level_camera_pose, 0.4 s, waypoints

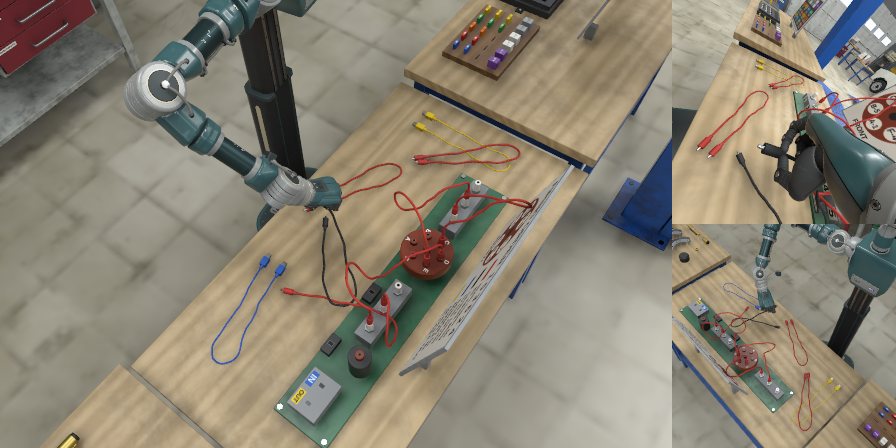R -90 1207 813, -3 100 9, 87 -2 49, 0, tips 17 36 106, 21 54 109, 6 45 62, -10 43 56, -22 42 51. Base. Camera 2181, -4 85 53, 100 5 0
R477802453497600509587498549000t500500500i500500500m500500500r500500500l500500500 B500500500

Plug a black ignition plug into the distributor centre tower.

R486802455512598486582498558000t501509496i499491495l501499501 B500500501
